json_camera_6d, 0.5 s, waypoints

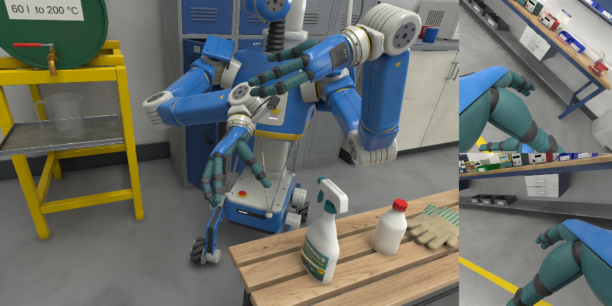R 24 73 571, 34 91 -24, -86 20 -46, 96, tips 15 -12 123, 21 106 124, 4 106 125. L 63 -145 509, -87 8 48, 34 -62 71, 96, tips 15 12 123, 21 -106 124, 4 -106 125. Base. Camera 1098, 5 -88 -47
{"right": {"position": [0.024, 0.073, 0.571], "rotation": [0.368, -0.368, -0.854, -0.864, 0.204, -0.460], "gripper": 0.096, "thumb": [0.015, -0.012, 0.123], "index": [0.021, 0.106, 0.124], "middle": [0.004, 0.106, 0.125]}, "left": {"position": [0.063, -0.145, 0.509], "rotation": [-0.350, -0.785, -0.512, 0.338, -0.615, 0.713], "gripper": 0.096, "thumb": [0.015, 0.012, 0.123], "index": [0.021, -0.106, 0.124], "middle": [0.004, -0.106, 0.125]}, "base": [0.000, 0.000, 0.000]}

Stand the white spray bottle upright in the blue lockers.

{"right": {"position": [0.026, 0.072, 0.571], "rotation": [0.369, -0.368, -0.853, -0.864, 0.202, -0.461], "gripper": 0.096, "thumb": [0.015, -0.012, 0.123], "index": [0.021, 0.106, 0.124], "middle": [0.004, 0.106, 0.125]}, "left": {"position": [0.066, -0.146, 0.509], "rotation": [-0.346, -0.787, -0.511, 0.338, -0.613, 0.714], "gripper": 0.096, "thumb": [0.015, 0.012, 0.123], "index": [0.021, -0.106, 0.124], "middle": [0.004, -0.106, 0.125]}, "base": [-0.079, 0.083, -0.061]}
